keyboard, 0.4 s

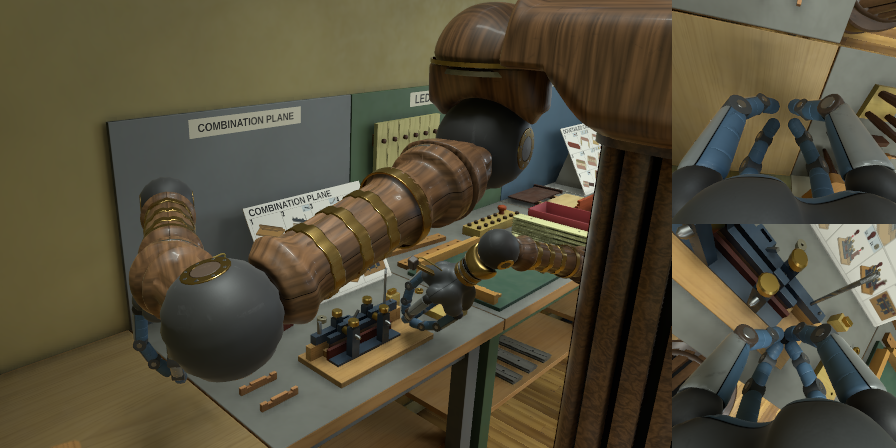R 181 659 1236, -53 75 40, 66 7 75, 10, tips 0 -14 179, 15 0 178, -1 16 179, -15 0 179. L -251 558 865, 0 100 0, 99 0 13, 25, tips 0 22 179, 23 0 179, 0 -23 179, -22 0 179. Base. Camera 728, 0 33 94, 100 -1 0

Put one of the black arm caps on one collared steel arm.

R> a8 s24 i15 q6 l1 x10
